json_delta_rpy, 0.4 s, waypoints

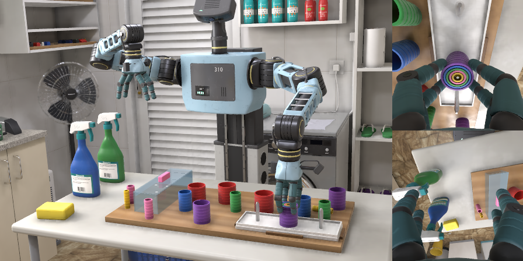R 373 -171 1168, 0 0 -100, 0 100 0, 112, tips 19 -66 131, 19 66 131, -19 66 131, -19 -66 131. L 551 486 914, 0 -1 -100, 98 18 0, 30, tips 19 23 131, 19 -24 131, -19 -25 131, -19 23 131. Base. Camera 1773 978 1414, -82 -53 -21, -53 85 -4

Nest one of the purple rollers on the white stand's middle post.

{"right": {"position": {"x": 0.1, "y": 0.1, "z": 0.0}, "rotation": {"roll": 0.0, "pitch": -0.1, "yaw": 0.0}}, "left": {"position": {"x": -0.2, "y": 0.0, "z": 13.5}, "grip": 0.34, "thumb": {"thumb_x": 0.3, "thumb_y": 4.5, "thumb_z": 0.2}, "index": {"index_x": 0.0, "index_y": -4.8, "index_z": 0.2}, "middle": {"middle_x": 0.0, "middle_y": -4.6, "middle_z": 0.1}, "ring": {"ring_x": 0.0, "ring_y": 4.9, "ring_z": 0.3}}}
